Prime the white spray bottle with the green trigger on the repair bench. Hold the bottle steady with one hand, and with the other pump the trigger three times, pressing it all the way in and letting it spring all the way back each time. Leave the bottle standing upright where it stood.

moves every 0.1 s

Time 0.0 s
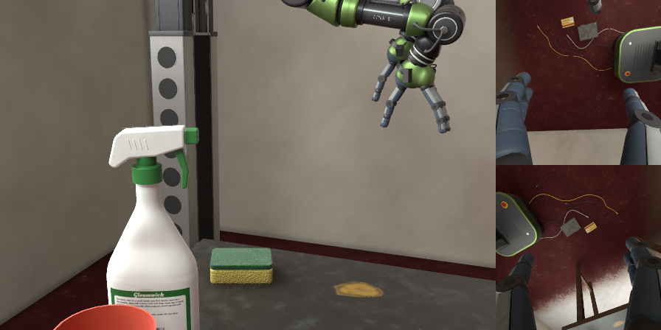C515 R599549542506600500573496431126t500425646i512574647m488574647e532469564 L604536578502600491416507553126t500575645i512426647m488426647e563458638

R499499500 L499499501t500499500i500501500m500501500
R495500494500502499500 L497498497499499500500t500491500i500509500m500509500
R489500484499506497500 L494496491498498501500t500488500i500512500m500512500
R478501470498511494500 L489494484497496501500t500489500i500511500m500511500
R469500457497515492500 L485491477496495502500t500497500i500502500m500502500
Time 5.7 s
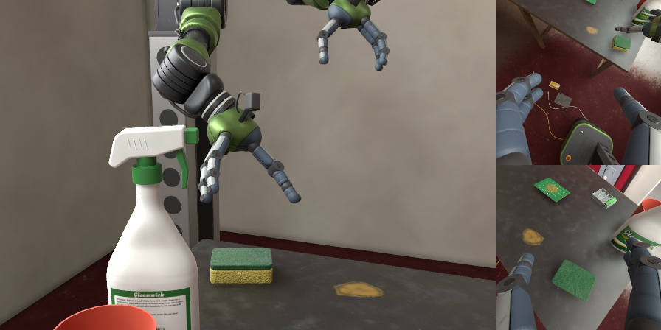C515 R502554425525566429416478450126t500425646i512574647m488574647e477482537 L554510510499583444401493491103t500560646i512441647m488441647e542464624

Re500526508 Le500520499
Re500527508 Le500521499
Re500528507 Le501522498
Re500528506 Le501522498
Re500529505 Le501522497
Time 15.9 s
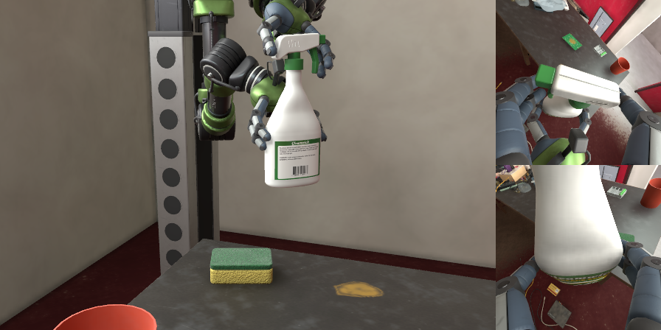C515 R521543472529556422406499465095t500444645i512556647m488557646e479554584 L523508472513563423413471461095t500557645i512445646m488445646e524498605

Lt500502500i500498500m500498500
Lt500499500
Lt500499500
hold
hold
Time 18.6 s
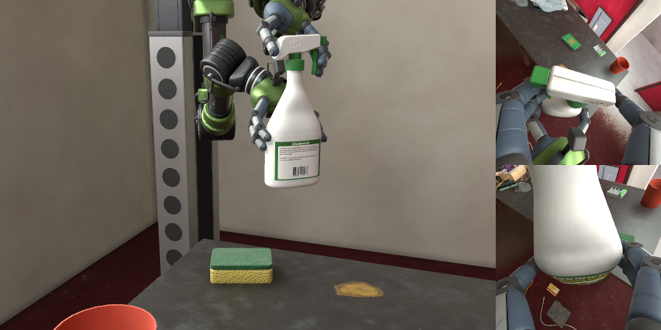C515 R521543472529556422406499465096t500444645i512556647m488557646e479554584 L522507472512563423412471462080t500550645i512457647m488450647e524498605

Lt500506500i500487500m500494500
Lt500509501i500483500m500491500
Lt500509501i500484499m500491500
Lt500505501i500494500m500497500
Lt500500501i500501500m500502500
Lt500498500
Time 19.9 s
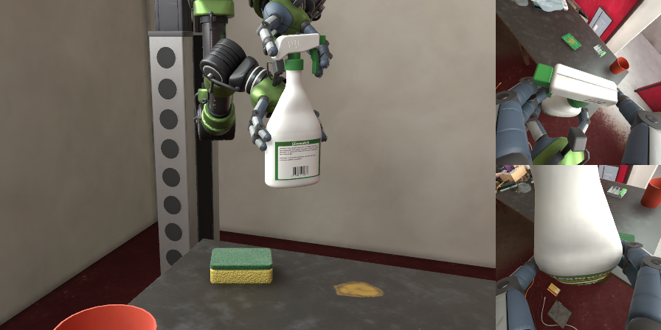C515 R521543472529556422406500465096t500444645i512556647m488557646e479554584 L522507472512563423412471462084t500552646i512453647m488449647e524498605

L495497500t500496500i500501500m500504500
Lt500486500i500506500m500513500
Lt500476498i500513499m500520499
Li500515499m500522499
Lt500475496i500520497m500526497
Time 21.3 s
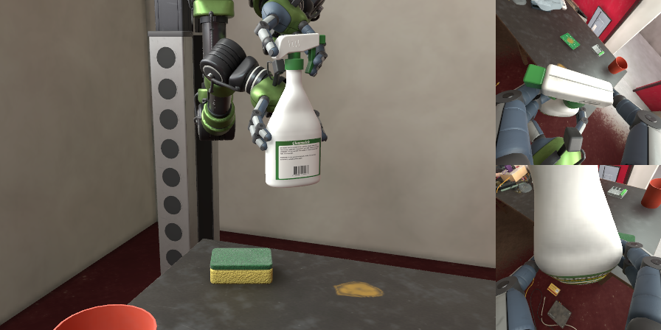C515 R521543472529556422406499465095t500444645i512556647m488557646e479554584 L521507471512563423412470462073t500547645i512460647m488454647e524498605

L505499504m500499500
R499497502 Lt500498500i500500499m500502500
Lt500498500i500499500m500502500
R499496502500501498500 Lt500506501i500486500m500494501
Lt500509501i500481500m500491501
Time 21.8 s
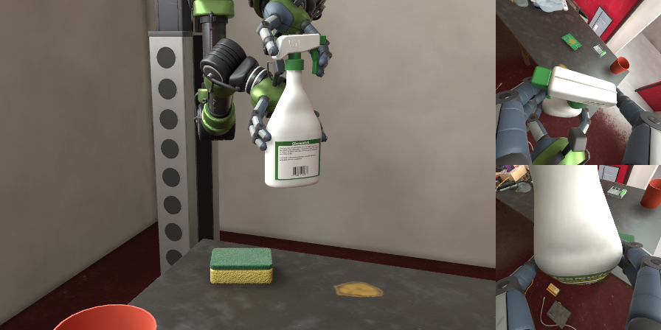C515 R521543472529556422406499465095t500444645i512556647m488557646e479554584 L522507472512563423412471462087t500553645i512453647m488447647e524498605

Lt500509501i500480499m500491500
Lt500505500i500493499m500498499
L499499502t500499500i500501500m500502500
Lm500503500
hold
Lt500496500i500505500m500504500
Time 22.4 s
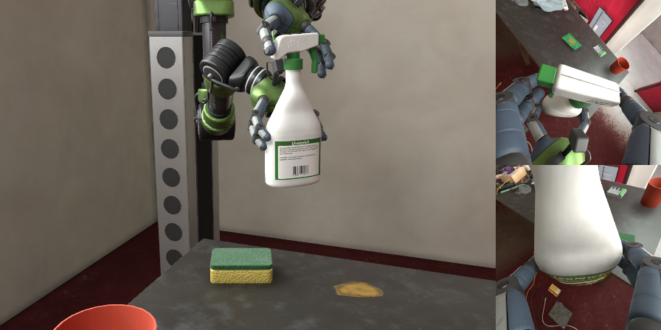C515 R521543472529556422406500465095t500444645i512556647m488557646e479554584 L522507472512563423412471462098t500558645i512443647m488444647e524499605

L498498502t500488500i500512500m500512500
L497498501t500488500i500512500m500512500
L496497501t500499500i500505500m500505500
L496498500t500495500i500501500m500504500
L496498501t500485500i500507500m500512500
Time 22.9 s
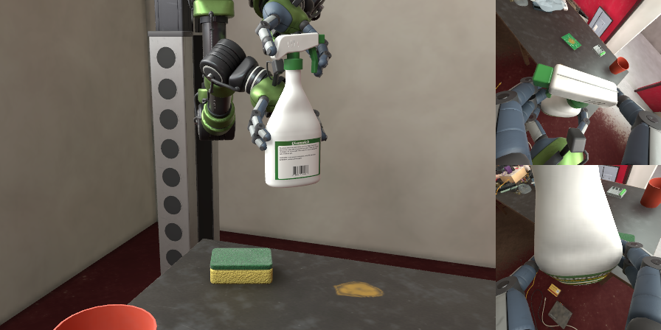C515 R521543472529556422406500465095t500444645i512556647m488557646e479554584 L522507471512563423412471462085t500552645i512453647m488449646e524498605

Lt500475498i500515500m500520500
L498498502m500522499
Lt500474496i500519498m500527497
Lt500474496i500519497m500525497
R498498502500500500500 Lt500473495i500518496m500524496
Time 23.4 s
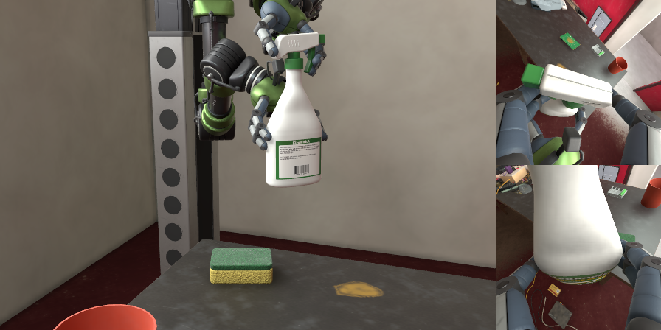C515 R521543472529556422406500465095t500444645i512556647m488557646e479554584 L520507471512563423412470462067t500543645i512462647m488457647e523498605

Li500516497
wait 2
Rt500528499i500479500m500478500 L503498503t500486499i500507499m500511499
L504499503t500501500i500501500m500500501
L505499504t500501500i500499500m500498500
L505499504m500501500
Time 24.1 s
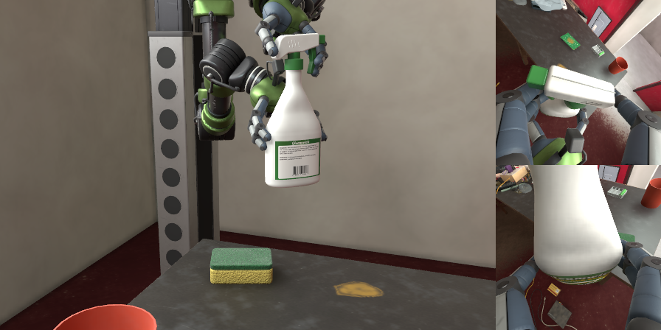C515 R521543472529556422406500465095t500444645i512556647m488557646e479554584 L522507471512563423412470462075t500549645i512461646m488452647e524498605

Lt500497500i500499500m500502500
Lt500498500i500498500m500502500
Lt500506501i500484500m500494500
Lt500513501i500476499m500487500
Lt500514500i500476498m500485499
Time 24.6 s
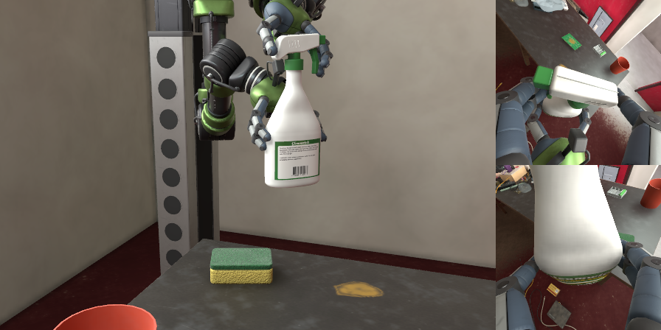C515 R521543472529556422406499465095t500444645i512556647m488557646e479554584 L522507472512563423412471462092t500556645i512448647m488445647e524498605

Lt500508500i500490499m500493500
L499499502t500501500i500499500m500501500
R500497502 L499498503t500497500i500504501
L498493510
L496485519m500501500
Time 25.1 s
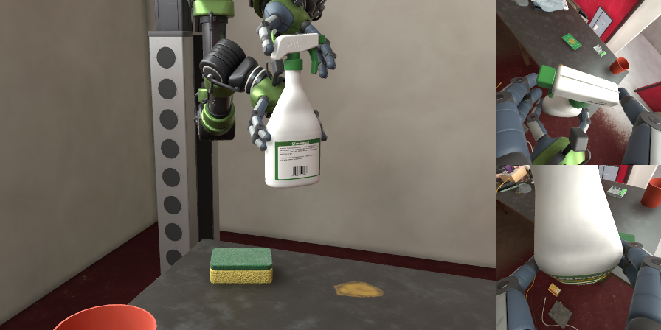C515 R521543472529556422406500465095t500444645i512556647m488557646e479554584 L522507472512563423412471462105t500562645i512439646m488440647e524499606

L494476530
L493470537
L493469538
L494472535
L495478528
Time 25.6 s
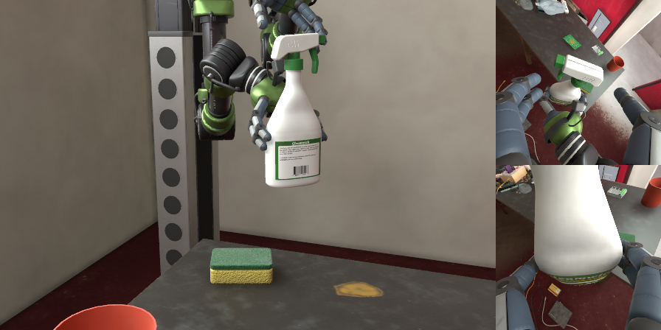C515 R521543472529556422406500465095t500444645i512556647m488557646e479554584 L520496486512563423412471462104t500561645i512440647m488440647e523509611

L496483521
L497490513
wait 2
R499497502
hold
R498497500
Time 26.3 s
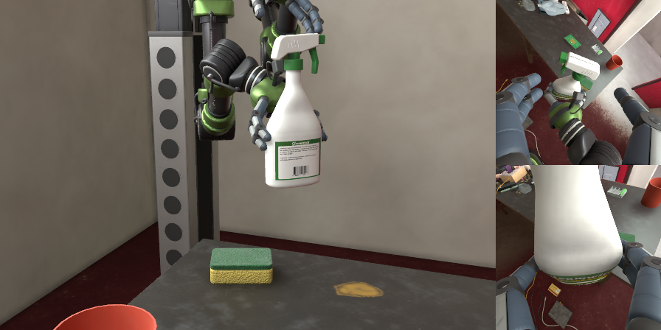C515 R521543472529556422406500465095t500444645i512556647m488557646e479554584 L519492491512563423412471462104t500561645i512440647m488440647e523511612

R493497492499501500500
R487497480499503500500
R479497464500505500500
R472497453500506500500
R468497446500507500500
